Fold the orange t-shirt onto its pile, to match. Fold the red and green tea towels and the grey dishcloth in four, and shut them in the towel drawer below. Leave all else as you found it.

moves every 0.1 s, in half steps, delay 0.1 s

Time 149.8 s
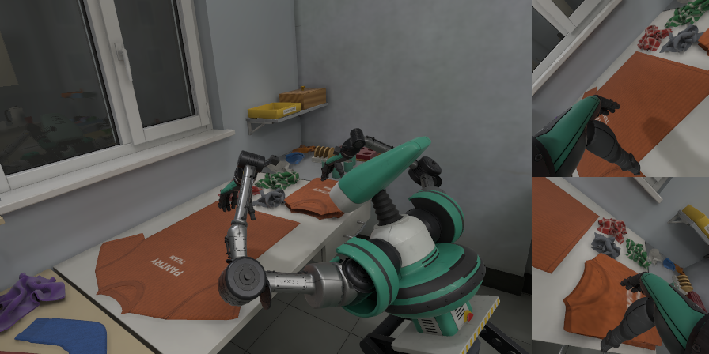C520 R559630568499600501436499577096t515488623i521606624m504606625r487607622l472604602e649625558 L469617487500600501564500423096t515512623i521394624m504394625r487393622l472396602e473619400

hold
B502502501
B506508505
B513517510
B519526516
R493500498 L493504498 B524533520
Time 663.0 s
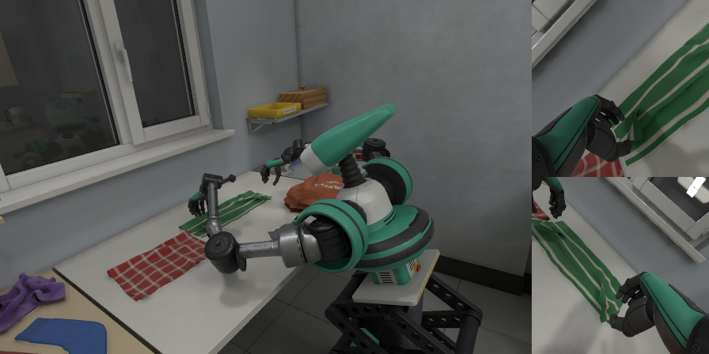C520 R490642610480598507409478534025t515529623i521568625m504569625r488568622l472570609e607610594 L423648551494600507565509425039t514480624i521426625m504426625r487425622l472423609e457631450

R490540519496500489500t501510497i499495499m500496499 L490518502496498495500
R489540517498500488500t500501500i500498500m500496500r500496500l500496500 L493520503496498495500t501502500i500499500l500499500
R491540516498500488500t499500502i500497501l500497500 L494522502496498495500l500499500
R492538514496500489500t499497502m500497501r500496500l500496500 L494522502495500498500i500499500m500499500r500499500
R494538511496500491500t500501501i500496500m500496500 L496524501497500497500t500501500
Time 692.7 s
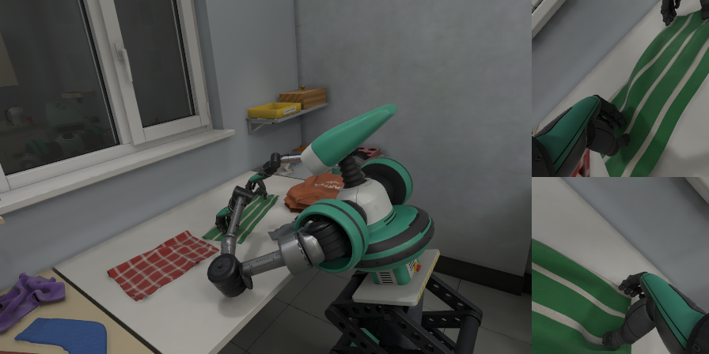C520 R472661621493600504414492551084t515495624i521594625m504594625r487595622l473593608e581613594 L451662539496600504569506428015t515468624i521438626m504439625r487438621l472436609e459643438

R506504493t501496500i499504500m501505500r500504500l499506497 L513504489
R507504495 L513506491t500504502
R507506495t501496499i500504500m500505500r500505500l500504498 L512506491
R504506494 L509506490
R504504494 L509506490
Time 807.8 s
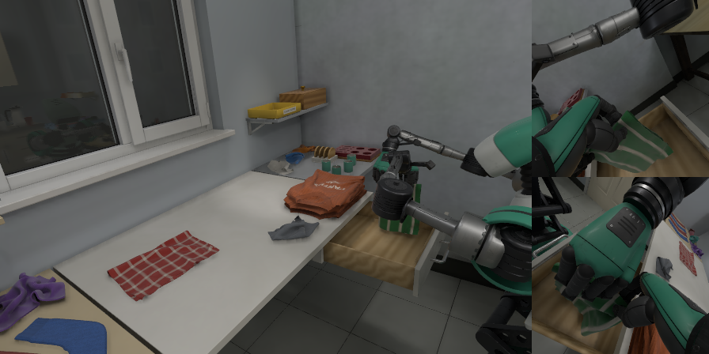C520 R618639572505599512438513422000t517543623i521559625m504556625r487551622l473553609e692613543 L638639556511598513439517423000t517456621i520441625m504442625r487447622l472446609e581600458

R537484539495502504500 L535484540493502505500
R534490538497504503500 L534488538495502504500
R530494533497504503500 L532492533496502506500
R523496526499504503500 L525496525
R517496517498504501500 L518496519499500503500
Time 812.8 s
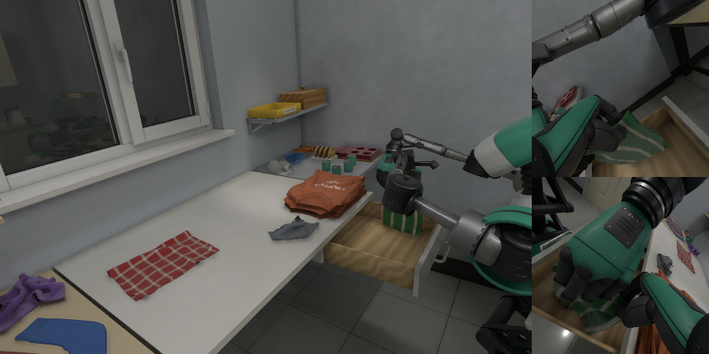C520 R620646575504599511438511422000t517543623i521559625m504556625r487551622l473553609e695618544 L640646559508599510438513422000t517456621i520441625m504442625r487447622l472446609e583603459

R472512466505500496500 L472514466505500496500
R473514468505500496500 L474516467505500496500e462504468
R474516467505500496500 L474518467505500496500e463504465
R475518469505500496500 L475518469504500494500
R475518469506500498500 L475518469504502494500
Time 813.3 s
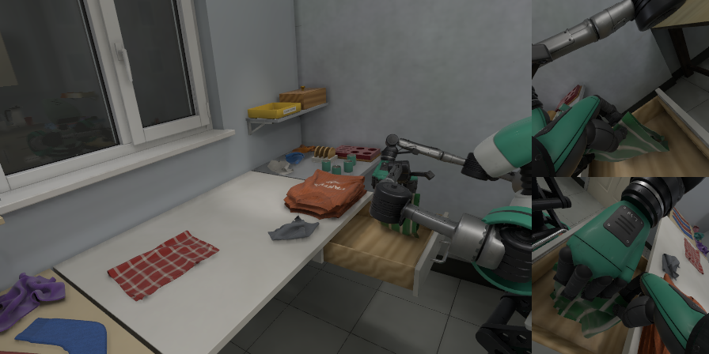C520 R613650566508598516439517423000t517543623i521559625m504556625r487551622l473553609e692620543 L634650550512598515439519423000t517456621i520441625m504442625r487447622l472446609e572605450

R476522471506498498500 L476522471505502496500
R477524473505500496500 L477526473505500496500
R477528473505500496500 L479528474505500496500
R479530474505500496500 L479530474505500496500
R480530476505500496500e490504497 L480530476503500497500
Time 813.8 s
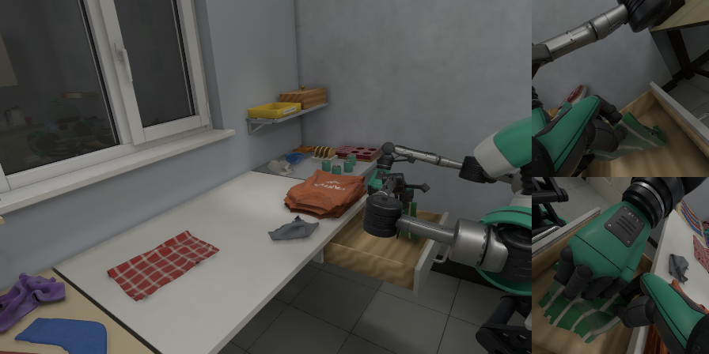C520 R607657559511597520439523424000t517543623i521559625m504556625r487551622l473553609e689623542 L628656543516597520440526424000t517456621i520441625m504442625r487447622l472446609e565610441

R481530477505500496500 L482532475503500497500e480516471
R481530477506500498500 L482532477505500496500e483518472
R483534479506500498500 L483534479505500496500e485522472
R485534478505500496500 L483536479503500497500e486526475
R486536480 L484536480503500497500e489526476
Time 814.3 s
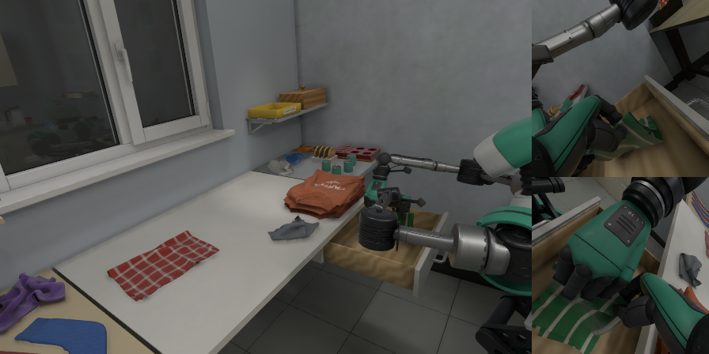C520 R603665554515596525440529425000t517543623i521559625m504556625r487551622l473553609e686624541 L623665538519595524441531425000t517456621i520441625m504442625r487447622l472446609e560616434

R485536482503500497500 L486538480503500497500e489526476
R485536484504500499500 L486536482503500497500e491526478
R488538481504500499500 L488538481503502497500e491528478
R486536482504500499500 L486536482e493528477
R486538482505500496500 L486538482504500499500e493530477
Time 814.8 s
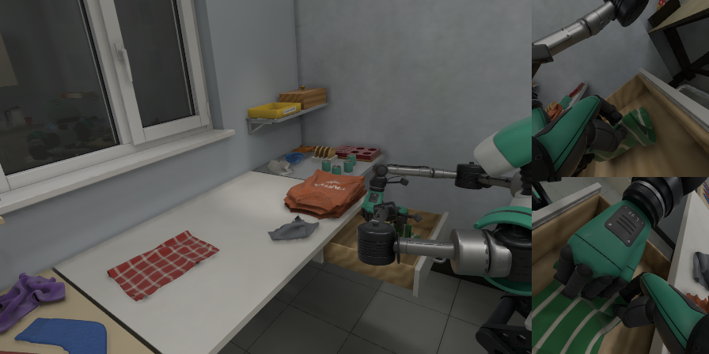C520 R599675549517595528441532426000t517543623i521559625m504556625r487551622l473553609e683628539 L619675533522594527442535427000t517456621i520441625m504442625r487447622l472446609e558623428

R486538482 L486538482504500499500e495530476
R486536482504500499500 L486538482503500497500e495530476
R487534483506500498500 L486536482503500497500
R486538480505500496500 L488538481503500497500
R485534482505500496500 L486536482504500499500
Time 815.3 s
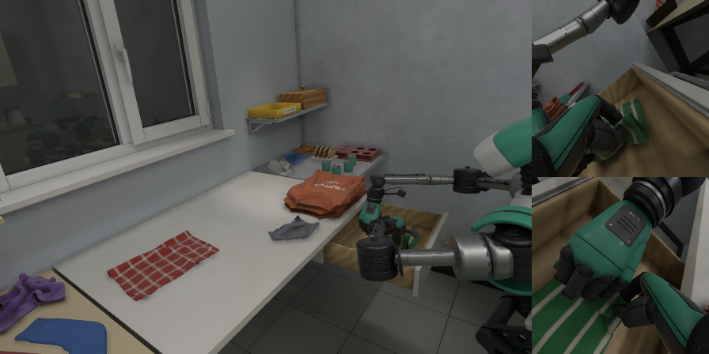C520 R595685545520593531442537427000t517543623i521559625m504556625r487551622l473553609e679631537 L616685529524593529442538428000t517456621i520441625m504442625r487447622l472446609e557631422

R486530480 L486532482504500499500
R487526483504500499500 L488526481
R490520485504500499500 L490518485501500497500
R492512490 L493512488
R496504495 L495508493
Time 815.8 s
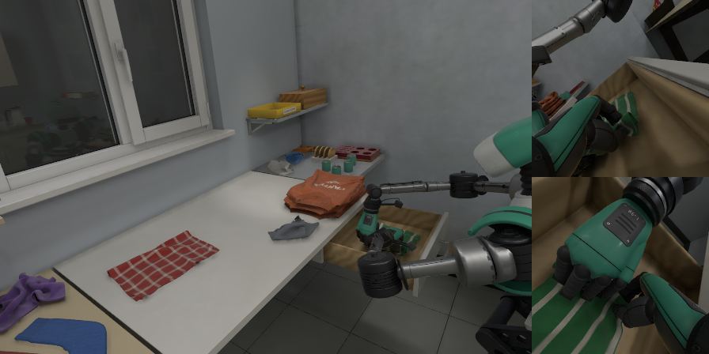C520 R592692541522591534443540429000t517543623i521559625m504556625r487551622l473553609e675634534 L612691525526591532443541428000t517456621i520441625m504442625r487447622l472446609e557637417

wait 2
R500500500
hold
L500498500
R500494500 L500494500
R500488500 L500488500
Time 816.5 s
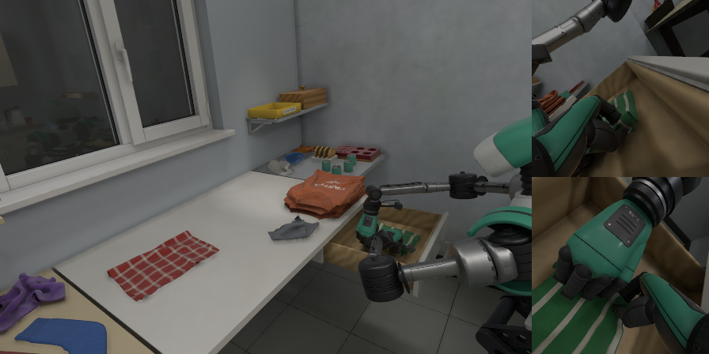C520 R592692540522591534443540429000t517543623i521559625m504556625r487551622l473553609e675634534 L612692524526591532443541428000t517456621i520441625m504442625r487447622l472446609e557637416

Rt500514494i500489496m500496498r500504500l499504500 Lt501489495i501510496m500504497r500496500l499496501
Rt499496500i500500499m500505500r500510500l498511501 Lt499506501i501499499m500496499r500493499l499493501
R500500500499500498500t498484502i500508500m500511500r500513500l499514500 Lt498517503i501492500m500490500r500488500l499487500
Rt498481502i500510500m500512500r500509499l500510500 Lt498520504i500491501m500490501r500492499l501488500
Rt498484501r500509500l501507499 L502498499t499515502i500492501r500491500
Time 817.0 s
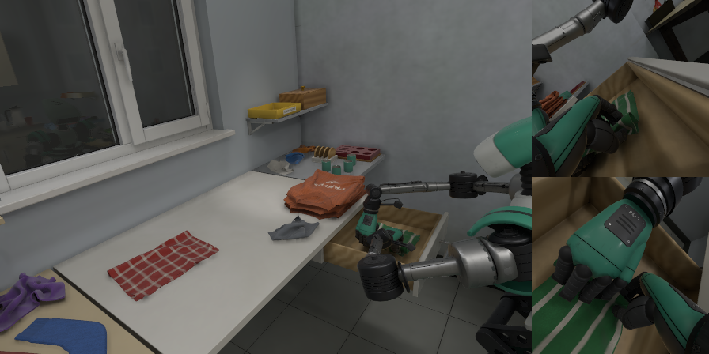C520 R592691540523591534443541428013t516535624i521563625m504563625r487562622l472565610e675633534 L612691524526591531443541428014t515465623i521437625m504436625r487438622l471436610e557637416

R502498499t499494500m500503500l501504500 Lt500506500l501495500
Rt500499500 Lt500501500i500499500
R500498500i500499500
R497494497i500499500 L497494497
R495488493 L493488494
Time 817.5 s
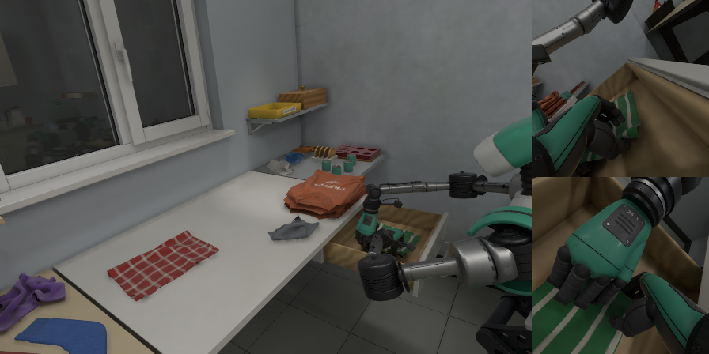C520 R592690540523591534443541428029t515525624i521568625m504569625r487569622l473570609e674633534 L612690524526591531443541428029t515475625i521431625m504431626r487431621l473429610e557636416

R491480488 L491480488
R490474485 L490476485
R486468482499500503500 L487468483
R486464482 L486462482498500501500e491470482
R487460483497500503500 L485460484495500504500e490464485
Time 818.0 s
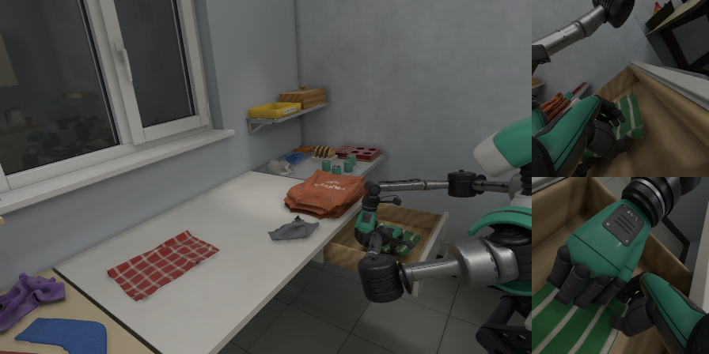C520 R589684537522592533443540428028t515525624i521568625m504569625r487569622l473570609e673631533 L609684521525591532443541428029t515475625i521431625m504431626r487431621l473429610e555632411

R487458483495500504500 L488460485493500505500e491462488
R489458487493500505500 L491458488493500505500e495468491
R492456490493500505500 L492456490493500505500
R493456492491500505500 L492456490491500505500
R495456491492500507500 L493456492492500507500
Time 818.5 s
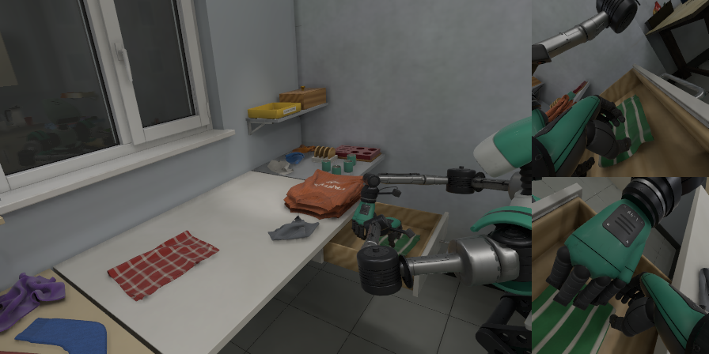C520 R586674533518594529441534426028t515525624i521568625m504569625r487569622l473570609e672627533 L606674517521594527442534426029t515475625i521431625m504431626r487431621l473429610e554624409

R493456494492500507500 L493454494492500507500
R495454493491500505500 L495454493492500507500
R495454493491500505500e501482504 L497452493491500505500
R498456494492500507500e504480505 L498454494491500505500e500468504
R498456494494500507500e504484505 L498454494491500505500e502468506
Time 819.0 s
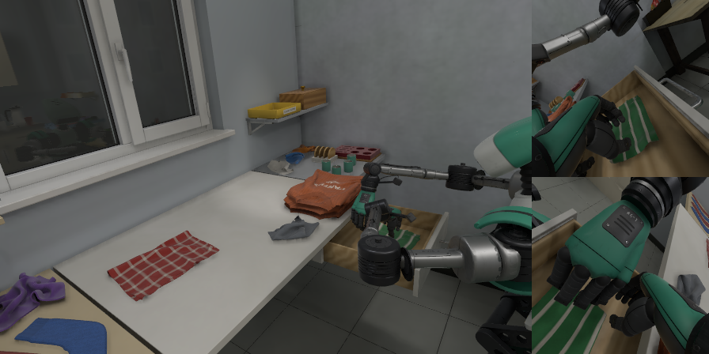C520 R584662531513597522440525424028t515525624i521568625m504569625r487569622l473570609e672623534 L605662515516597520440525424029t515475625i521431625m504431626r487431621l473429610e553616410

R498454494493500505500 L498454494494500507500e501468504
R499456492493500505500 L500456494493500505500
R498454494491500505500 L498454494493500505500
R500454494493500505500 L500452496493500505500
R500456494493500505500 L500454496493500505500
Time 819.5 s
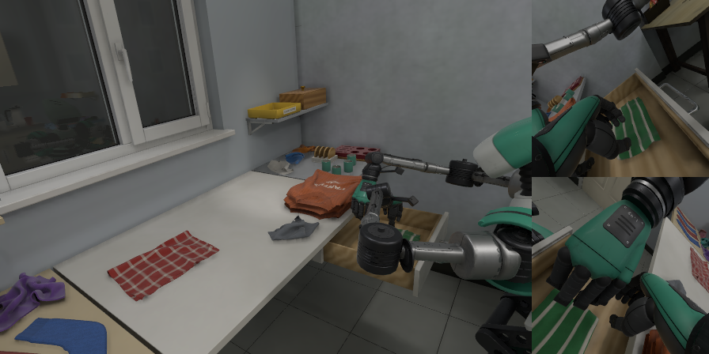C520 R584651529508599515439517423028t515525624i521568625m504569625r487569622l473570609e672620535 L604651513511598514439517423029t515475625i521431625m504431626r487431621l473429610e554610411

R500460494493500505500 L500460496493500505500
R501464497495500504500 L500464496493500505500
R501472497497500503500 L501472497
R501480497497500503500 L501480497497500503500
R501490497 L501490497
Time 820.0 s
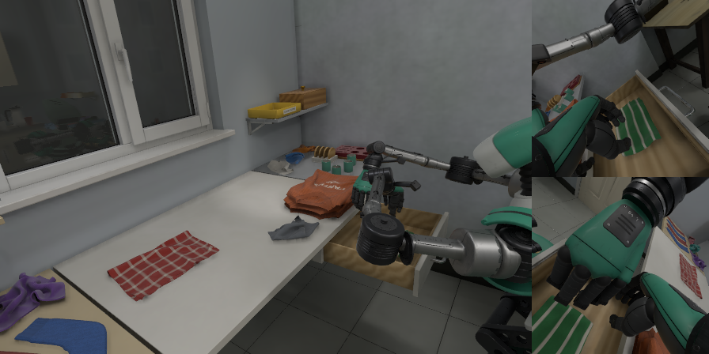C520 R584642528504599511438511422028t515525624i521568625m504569625r487569622l473570609e673618535 L604642512507599509438512422029t515475625i521431625m504431626r487431621l473429610e555605412

hold
hold
hold
B500503501
B501512504
B502524508
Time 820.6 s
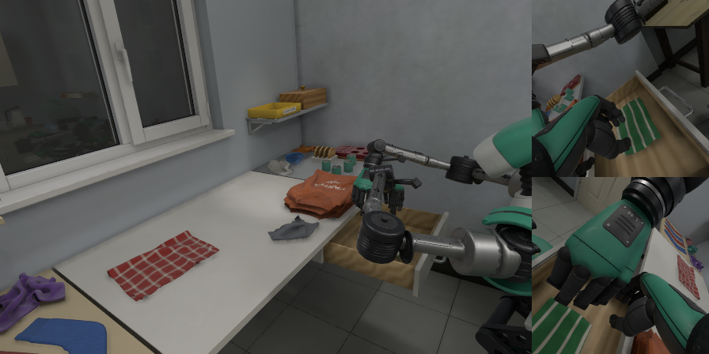C520 R583641527503599510438510422028t515525624i521568625m504569625r487569622l473570609e671618534 L604641511506599508439510422029t515475625i521431625m504431626r487431621l473429610e553605411

B504537512
B504549515
B505558518
B505563520
B505565521
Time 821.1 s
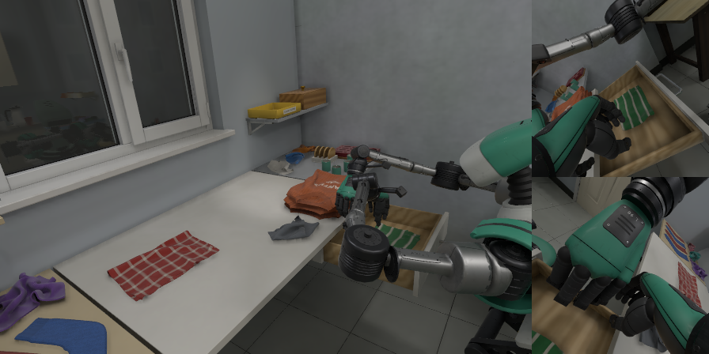C520 R559641508503599510443510419028t515525624i521568625m504569625r487569622l473570609e643618518 L580641493506599508443510419029t515475625i521431625m504431626r487431621l473429610e533605389

B505566521
B505563521
B505558519
B504549516
B503538512
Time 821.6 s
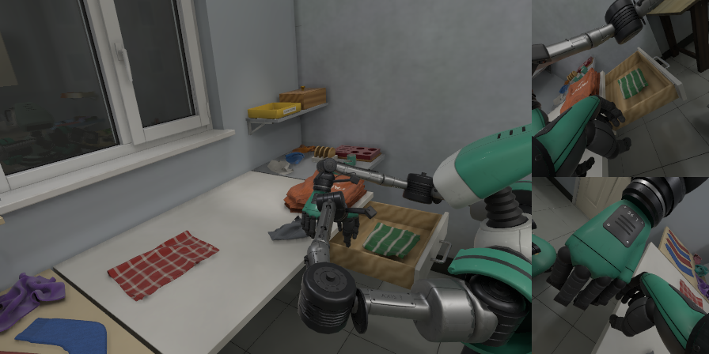C520 R526641480503599511449511415028t515525624i521568625m504569625r487569622l473570609e611618497 L548642466506599509449511415029t515475625i521431625m504431626r487431621l473429610e510605360

B502525508
L506498504 B501512504
B502504501
B504502500
B507504500
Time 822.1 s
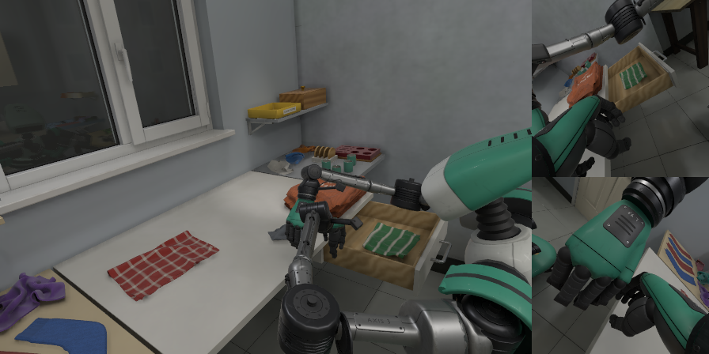C520 R518641472502599511450510414028t515525624i521568625m504569625r487569622l473570609e604618492 L540641459505599509450511414029t515475625i521431625m504431626r487431621l473429610e505605354

B510506501
B514508502
B517510502
B519512502
B522513502
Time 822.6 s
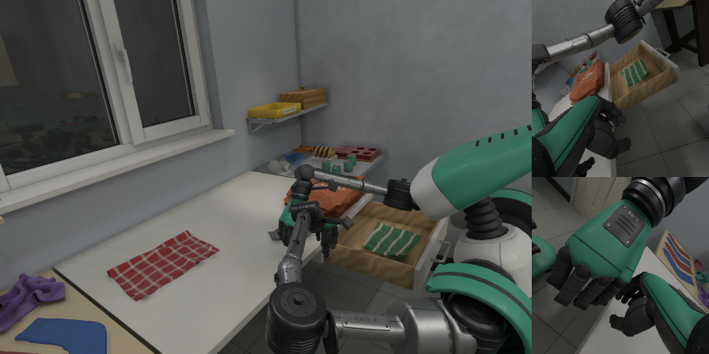C520 R509641473502599511451510414028t515525624i521568625m504569625r487569622l473570609e595618493 L532641460505599509451510414029t515475625i521431625m504431626r487431621l473429610e497605354

B525515503
B527517503
B529519503
B532519503
B534520504
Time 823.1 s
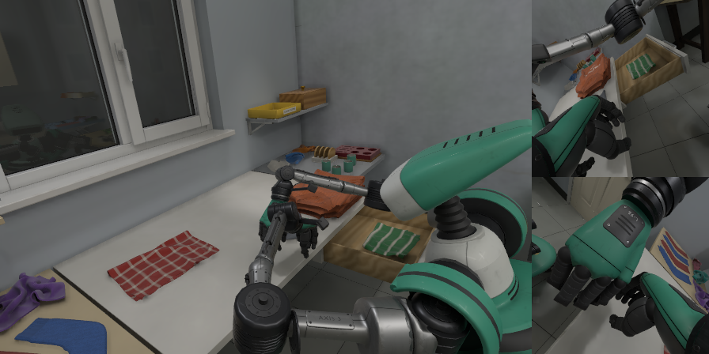C520 R493641474502599511452510413028t515525624i521568625m504569625r487569622l473570609e577618496 L515641462505599509452511413029t515475625i521431625m504431626r487431621l473429610e480605356

B535522504
B536523504
B537523504
B537523504
B538524504
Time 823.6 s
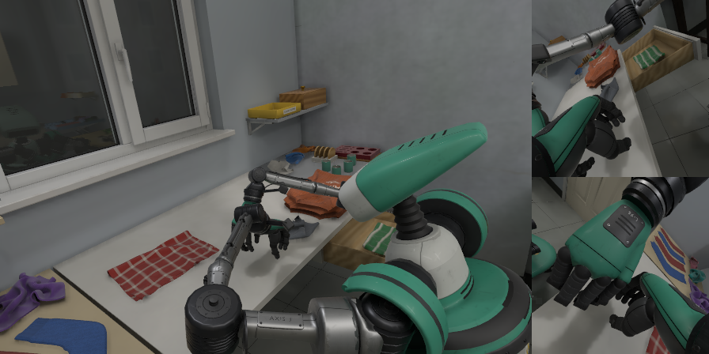C520 R470641476502599511453510412028t515525624i521568625m504569625r487569622l473570609e554618499 L493641464505599509453511412029t515475625i521431625m504431626r487431621l473429610e459605358

B538524504
B538524504
B538523504
B537523504
B536522504
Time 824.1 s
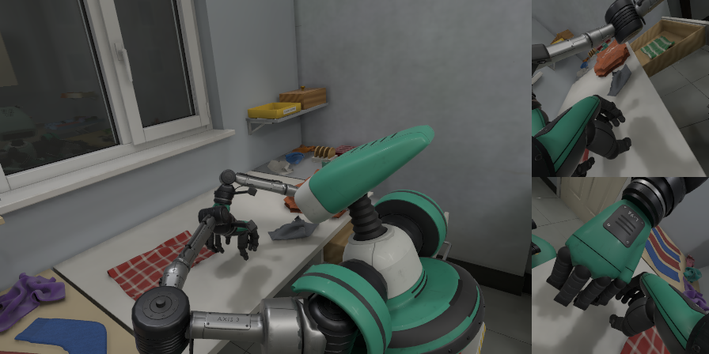C520 R446641478502599511454510412028t515525624i521568625m504569625r487569622l473570609e529618502 L469641466505599509454511412029t515475625i521431625m504431626r487431621l473429610e437605359

B535522504
B534521504
B531520504
B529518503
B527517503
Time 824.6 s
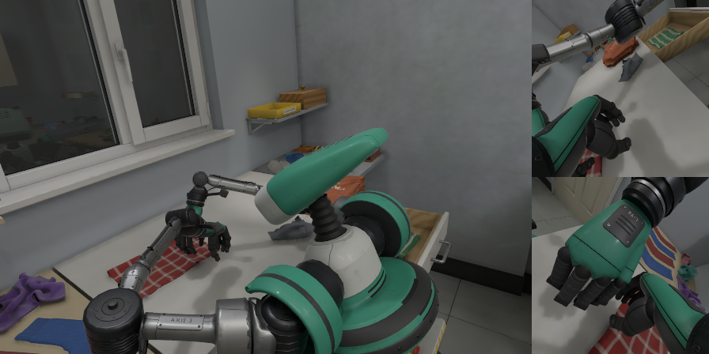C520 R424642479502599511455510411028t515525624i521568625m504569625r487569622l473570609e508618504 L447642467505599509455511411029t515475625i521431625m504431626r487431621l473429610e417605360

B525516503
B523514503
B520512502
B517510502
B514508501
